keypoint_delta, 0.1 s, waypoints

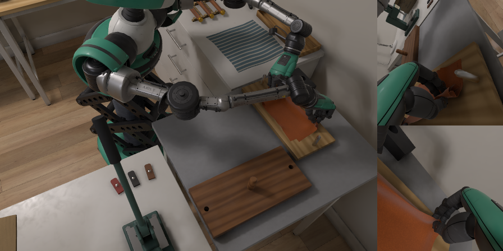R 435 853 611, 19 96 -21, 87 -6 49, 0, tips 16 43 123, 23 55 125, 6 54 124, -10 43 56, -22 41 51. L 330 855 754, 17 96 -23, 72 4 69, 0, tips 16 -41 123, 24 -56 125, 6 -53 124, -10 -43 56, -22 -42 51. Base. Camera 1784, 0 82 57, 100 0 0

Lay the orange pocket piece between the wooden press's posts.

R501500500498500500498500500t499494500i500506499m500508500r500498504l501499503 L500500500503500503497500497t499505500i499494500m500492500r500501504l501501503 B500500500
